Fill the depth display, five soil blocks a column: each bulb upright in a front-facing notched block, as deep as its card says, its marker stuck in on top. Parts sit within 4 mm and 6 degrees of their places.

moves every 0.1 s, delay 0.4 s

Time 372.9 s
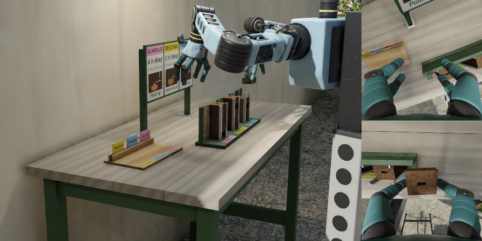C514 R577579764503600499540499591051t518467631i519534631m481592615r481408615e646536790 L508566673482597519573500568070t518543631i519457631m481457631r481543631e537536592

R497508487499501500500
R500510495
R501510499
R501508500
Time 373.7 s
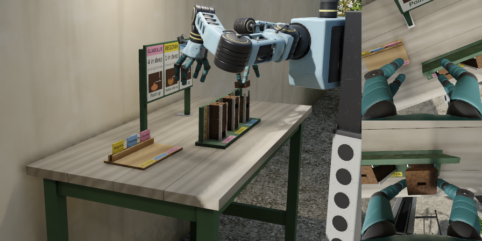C514 R568581743507600497544499590051t518467631i519534631m481592615r481408615e630535782 L508566673482597519573500568070t518543631i519457631m481457631r481543631e537536592

hold
hold
R501501500501500501500
R501503500
R501505500501501501500
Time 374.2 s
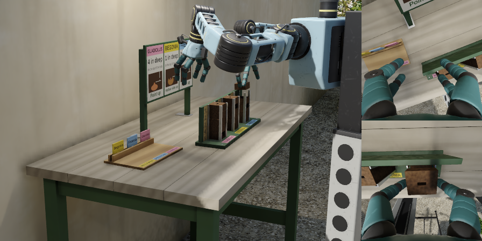C514 R568582743507600497544500590051t518467631i519534631m481592615r481408615e630535782 L508566673483597519573500568070t518543631i519457631m481457631r481543631e537536592

R501506500
R500506500501501501500
R500505500501500502500
R501505499502500504500
R502505499502500505500
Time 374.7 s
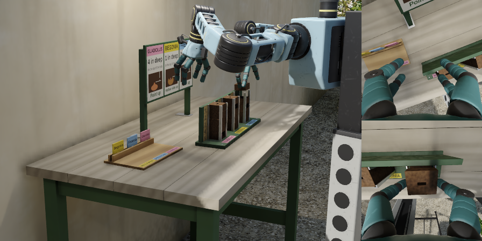C514 R568583743506600498544499590051t518467631i519534631m481592615r481408615e630536782 L508566673483597519573500568070t518543631i519457631m481457631r481543631e537536592

R503505499502500505500
R503504499502500504500
R502503500501500503500
hold
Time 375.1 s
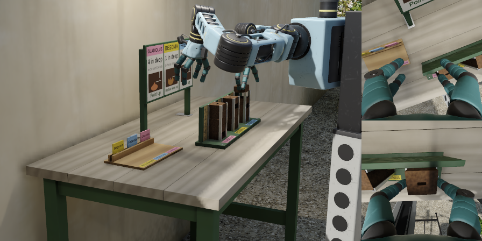C514 R567585743504600499544499590051t518467631i519534631m481592615r481408615e631536782 L508566673483597519573500568070t518543631i519457631m481457631r481543631e537536592

hold
hold
R502504500501500500500
R502509500502499501500
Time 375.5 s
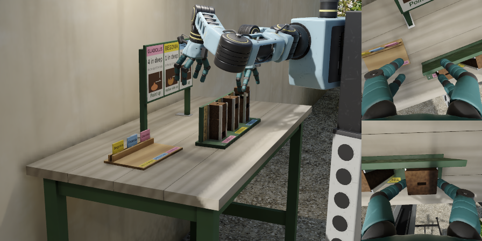C514 R567587743499600502545499590051t518467631i519534631m481592615r481408615e632537783 L508566673483597519573500568070t518543631i519457631m481457631r481543631e537536592

R502512500
R502510500
R502506500501500500500
hold
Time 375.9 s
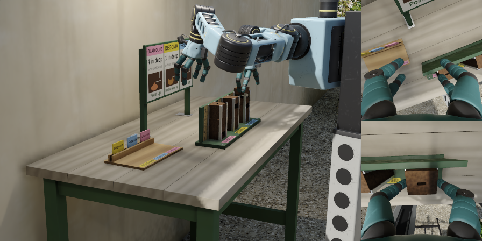C514 R567588743498600502545499590051t518467631i519534631m481592615r481408615e632537783 L508566673483597519573500568070t518543631i519457631m481457631r481543631e537536592

hold
hold
Rt500485500i500513500
Rt500476498i500515499
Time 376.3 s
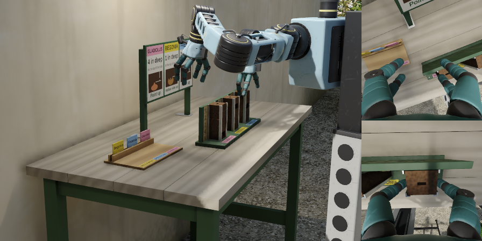C514 R567591743498600504544498590051t518467631i519534631m481592615r481408615e633539783 L508566673483597519573500568070t518543631i519457631m481457631r481543631e537536592

R501500500t500474497i500515499
Rt500494499i500507499
Rt500508501i500499500
Rt501513502i500496500
Rt501509501i500496500
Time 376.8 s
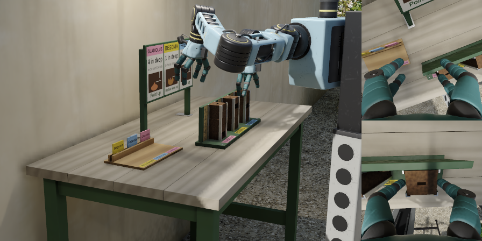C514 R568591743498600504544497590069t518455631i519541632m481592615r481408615e632539783 L508566673483597519573500568070t518543631i519457631m481457631r481543631e537536592

Ri500497500
Rt500502500
hold
hold
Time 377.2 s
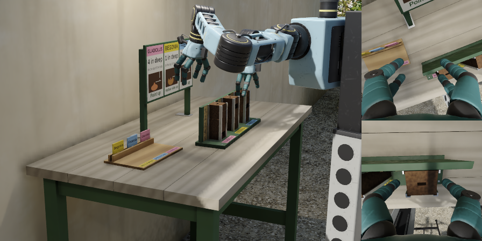C514 R567591743498600504544497590078t518452631i519546631m481592615r481408615e632539783 L508566673483597519573500568070t518543631i519457631m481457631r481543631e537536592

R502494500 L497503497501499501500t500498500i500504500m500504500r500497500
R503487501 L492507493501498503500t500492500i500513500m500512500r500488500
R510477506500501501500 L482516486502496505500t500497500i500505500m500505500r500495500
R519470513501503501500 L473524480504494507500t500490499i500513499m500514499r500486499
R534467524502505502500 L463534473506492508500t500502500i500495500m500496500r500504500e529510482
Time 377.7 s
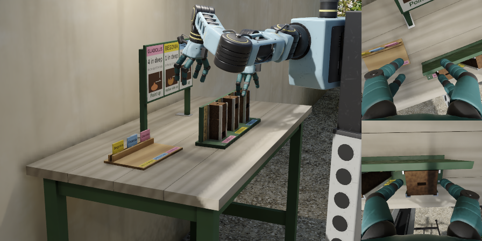C514 R567591743498600504544497590071t519457631i519543631m481592615r481408615e632539783 L508566673482597519573500568070t518543631i519457631m481457631r481543631e537536592

R547466533502507503500 L455540468507490510500e531511482
R556466539503507503500 L450544464507489512500e529510485
R559467542503508503500 L449546463508489513500e524506489
R560469543503508503500 L448546462508489513500e518505492
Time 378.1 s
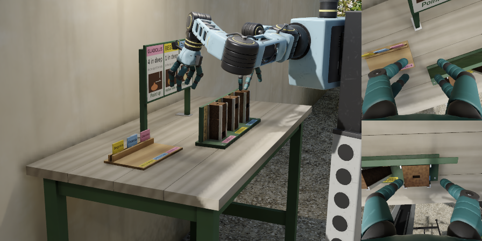C514 R573582747496600505546497589071t519457631i519543631m481592615r481408615e638535787 L499574667475594522569501573051t518535631i519468631m481468631r481532631e544538587

R561472543503509503500 L449546462509490512500e511506496
R562477544503509503500 L454541466508491511500e504506499
R563483545503509503500 L461535471507492510500e500506501
R565491546502509503500 L472525479505494507500
